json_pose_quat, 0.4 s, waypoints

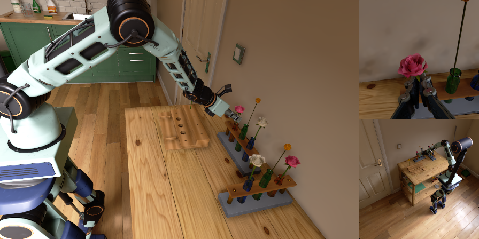R 765 105 1003, 82 7 -57, 14 -99 8, 3. Base. Camera 319 -539 1491, 22 78 -58, 97 -21 9
{"arm": {"position": [0.765, 0.105, 1.003], "rotation": [0.004, 0.882, 0.080, 0.464], "gripper": 0.003}, "base": [0.000, 0.000, 0.000]}

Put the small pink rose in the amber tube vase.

{"arm": {"position": [0.765, 0.105, 1.002], "rotation": [0.003, 0.883, 0.080, 0.462], "gripper": 0.023}}
